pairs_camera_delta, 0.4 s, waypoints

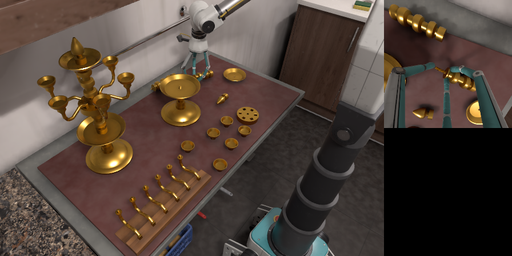R 16 -227 1285, -5 68 73, 78 -42 46, 38, tips 0 -46 199, 14 4 202, -15 4 203. Base. Camera 791, 1 -71 -70

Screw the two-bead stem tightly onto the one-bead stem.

position x=+29 y=-50 z=-17 rotation rx=-7.4 ry=-3.1 rz=+2.6 grip=-15 thumb thumb_x=+0 thumb_y=+0 thumb_z=+0 index index_x=-15 index_y=-3 index_z=-4 middle middle_x=+16 middle_y=-2 middle_z=-4 | base forward=+0 left=+0 turn_left=+0.0
